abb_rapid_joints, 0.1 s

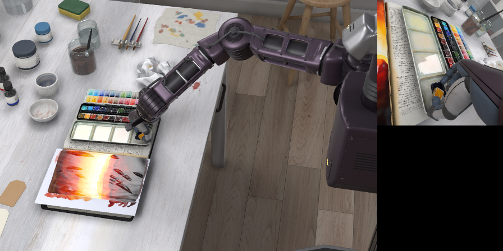R joints 90 22 -122 67 70 -64 104, 617 -163 26, -9 10 -99, 69 -71 -13, 17, tips 14 19 90, 14 60 91, 5 37 62, -9 34 56, -18 32 50. Torso joints 594. Camera 219 948 1324, 16 -66 -73, -98 -20 -3
MoveAbsJ [89.7,21.6,-121.9,66.9,70.3,-63.7,103.6], vmax, fine, tool0;
g_MoveTo 16.8;
Set_thumb [14.0,18.6,90.4];
Set_index [13.9,59.5,91.4];
Set_middle [4.8,36.5,62.3];
Set_ring [-8.6,33.6,55.6];
Set_little [-18.0,32.4,50.4];
Set_torso [593.7];

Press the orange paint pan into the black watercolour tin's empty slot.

MoveAbsJ [90.2,22.3,-122.8,69.4,67.3,-62.2,103.6], vmax, fine, tool0;
g_MoveTo 13.6;
Set_thumb [14.0,22.1,89.4];
Set_index [14.4,56.0,90.4];
Set_middle [4.8,36.6,62.3];
Set_ring [-8.7,33.7,55.3];
Set_little [-17.9,32.4,50.6];
